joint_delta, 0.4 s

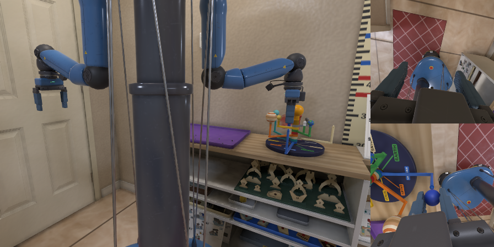R joints 98 -6 113 1 -106 26, 46 -543 174, 0 0 -100, -83 56 0, 29. L joints 54 -6 119 1 -112 -3, 278 450 226, 2 3 -100, 76 -65 0, 94. Torso joints 808. Base. Camera -704 6 339, 97 -15 -21, -15 -99 -1

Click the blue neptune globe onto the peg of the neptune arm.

R498497483500520501471 B500500500
